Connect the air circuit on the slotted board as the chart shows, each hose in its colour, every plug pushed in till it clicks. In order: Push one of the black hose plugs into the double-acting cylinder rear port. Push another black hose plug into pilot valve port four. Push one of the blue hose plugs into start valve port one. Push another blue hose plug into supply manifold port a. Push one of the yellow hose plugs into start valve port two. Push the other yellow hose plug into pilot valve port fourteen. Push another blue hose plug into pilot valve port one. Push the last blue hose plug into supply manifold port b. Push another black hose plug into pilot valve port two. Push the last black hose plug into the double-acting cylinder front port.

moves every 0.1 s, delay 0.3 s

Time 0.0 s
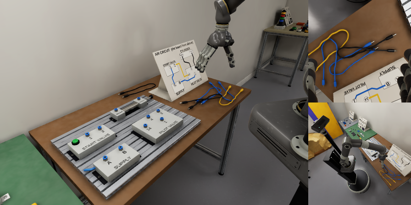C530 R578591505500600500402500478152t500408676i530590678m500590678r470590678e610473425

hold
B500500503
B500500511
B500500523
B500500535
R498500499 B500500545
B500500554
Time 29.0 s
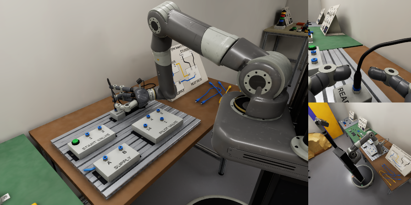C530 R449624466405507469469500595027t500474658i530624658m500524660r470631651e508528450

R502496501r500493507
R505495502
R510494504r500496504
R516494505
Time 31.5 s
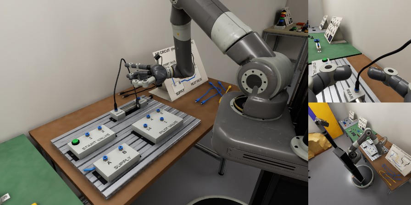C530 R472597472405507469469500595026t500474658i530624657m500523660r470624657e526504451

R523503481
R522503482e510498506
R519503485e508500505
R513503490
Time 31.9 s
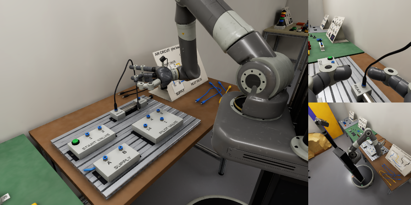C530 R479598466405507470469500595026t500474658i530624657m500523660r470624657e531502453

R508501494
hold
R501500499
hold
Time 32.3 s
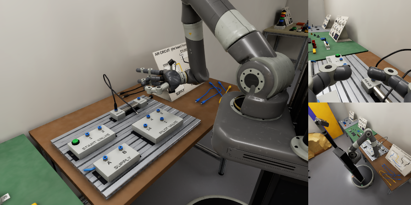C530 R486599460405507470469500595026t500474658i530624657m500523660r470625657e534501454

hold
hold
hold
hold
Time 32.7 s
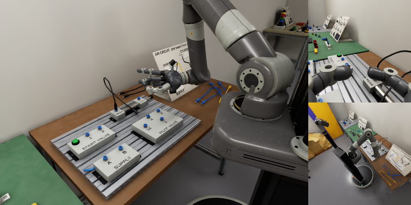C530 R487599459405507469469500595026t500474658i530624657m500523660r470625657e534501454

hold
hold
hold
hold
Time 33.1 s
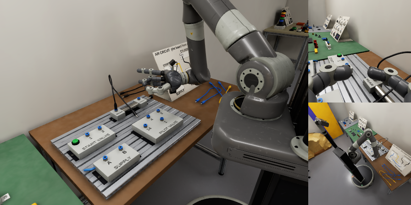C530 R487599459405507469469500595026t500474658i530624657m500523660r470625657e534501454

hold
hold
R496497499501500498500
R492493499503500496500
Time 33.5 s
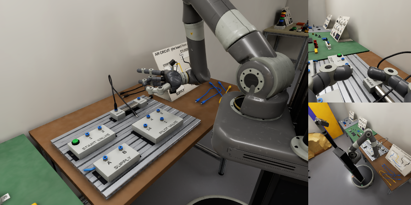C530 R487599459405507469469500595026t500474658i530624657m500523660r470625657e534501454

R485489498505501492500
R479486499507503488500
R475486501508505485500e485465442
R474488503509506483500e498463441
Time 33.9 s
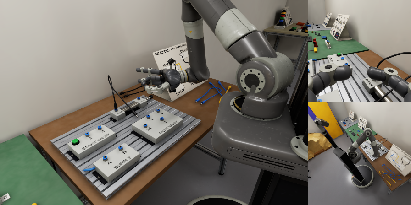C530 R485598459406512470469498595026t500474658i530624657m500523660r470625657e530496446

R476492507508509482500e509465445
R479496510507512482500e511470448
R483499512506515482500
R487503513504519481500
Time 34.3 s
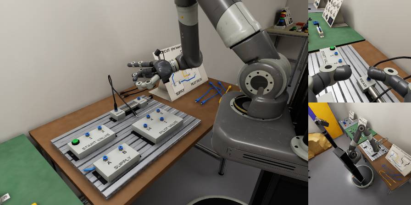C530 R472593461410540481477493597026t500474658i530624657m500523660r470625657e527481422

R492507513502522481500
R499510511501523483500
R505514507499524484500
R509518502497525485500
